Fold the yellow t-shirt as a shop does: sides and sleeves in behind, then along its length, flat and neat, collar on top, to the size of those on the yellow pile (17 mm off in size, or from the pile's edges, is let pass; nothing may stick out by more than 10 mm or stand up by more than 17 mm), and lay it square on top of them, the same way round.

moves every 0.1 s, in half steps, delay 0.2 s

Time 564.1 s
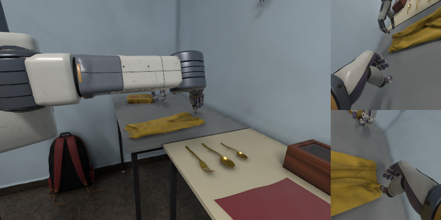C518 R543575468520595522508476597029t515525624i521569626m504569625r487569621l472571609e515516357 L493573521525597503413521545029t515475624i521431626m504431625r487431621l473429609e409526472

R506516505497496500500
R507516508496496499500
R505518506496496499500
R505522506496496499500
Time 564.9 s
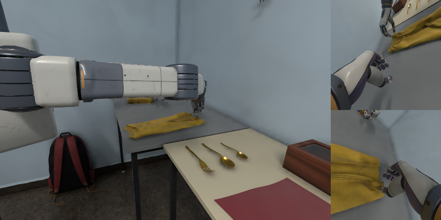C518 R546583471518597517503482598029t515525624i521569626m504569625r487569621l472571609e511524363 L493573521525597503413521545029t515475624i521431626m504431625r487431621l473429609e409526472

R502520504497496500500
R503520502497496500500
R503518502497496500500
R502514501497498500500
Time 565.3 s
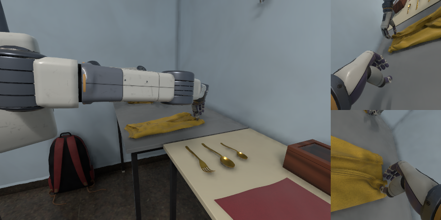C518 R546587471517597516500484599029t515525624i521569626m504569625r487569621l472571609e510527365 L493573521525597503413521545029t515475624i521431626m504431625r487431621l473429609e409526472

R500508500
hold
hold
Rt500505500i500494500m500495500r500496500l500495500
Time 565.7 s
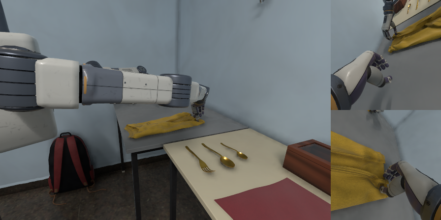C518 R546590471517597514499486599029t515525624i521569626m504569625r487569621l472571609e508529368 L493573521525597503413521545029t515475624i521431626m504431625r487431621l473429609e409526472

hold
Ri500494500m500495500r500496500l500495500
Rt500504500i500494500m500495500r500496500l500495500
Rt500504500i500494500m500495500r500496500l500495500
Ri500494500m500495500r500496500l500495500
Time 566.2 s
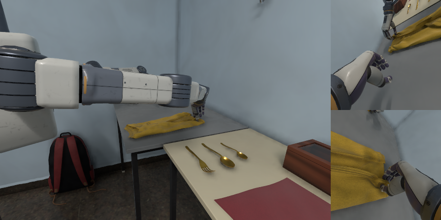C518 R546590471517597514499486599019t515529624i521563626m504564625r487565621l472566609e508529368 L493573521525597503413521545029t515475624i521431626m504431625r487431621l473429609e409526472

Rt500504500i500493500m500495500r500496500l501495500
Rt499504500i500493500m500495500r500496500l501495500
Rt499504500i500493499m500494500r500496500l500495500
Rt500505500i500492498m500494500r500496500l500495500
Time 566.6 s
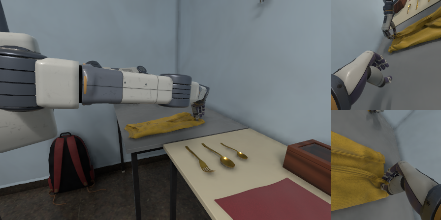C518 R546590471517597514499486599006t515534624i521554626m504557626r487560621l473558609e508529368 L493573521525597503413521545029t515475624i521431626m504431625r487431621l473429609e409526472

Rt500505500m500494500r500496500l500495500
Rt500506500m500494500r500496500l500495500
Rt500507499m500495499r500495500l500495500
Rt501509497i500495498m500497498r500492500
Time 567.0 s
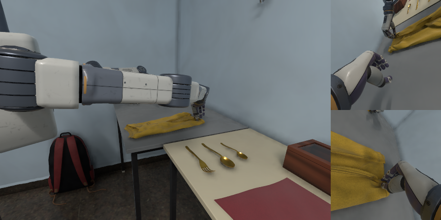C518 R546590471517597514499486599000t514536625i521550626m504551626r487555621l472552609e508529368 L493573521525597503413521545029t515475624i521431626m504431625r487431621l473429609e409526472

Rt502521492i499489495m500494496
Rt504531486i498483492m501491495
Rt504533484i497481491m501490495
Rt504533485
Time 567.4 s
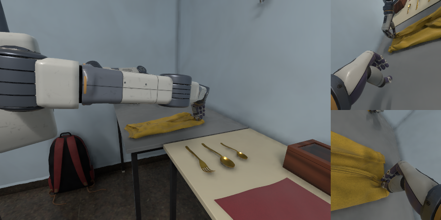C518 R546590471517597514499486599000t515538625i521550625m504549626r487547621l472549609e508529368 L493573521525597503413521545029t515475624i521431626m504431625r487431621l473429609e409526472

Rm501491495
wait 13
R501494498
R502488497e506484499
R502484494497500500500e505480496
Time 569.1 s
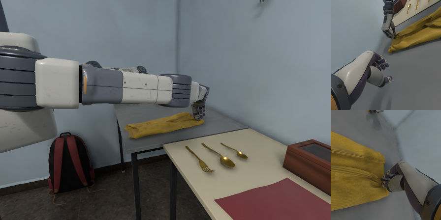C518 R546590471517597514499486599000t515539625i522551626m504549626r487547621l472549609e508529368 L493573521525597503413521545029t515475624i521431626m504431625r487431621l473429609e409526472

R500482493
R502480494
R504480495498500499500
R501478496
